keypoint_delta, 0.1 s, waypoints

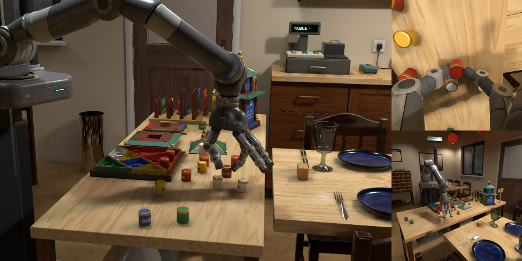R 100 455 1358, 0 100 0, 93 0 -38, 25, tips 0 -25 176, 30 121 160, 0 23 178, -30 121 160. Base. Camera 515, 0 25 97, 100 -2 0

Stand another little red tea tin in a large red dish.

R447459529514500493486500505t500512496i500488509m500483494r500488509 B501500500
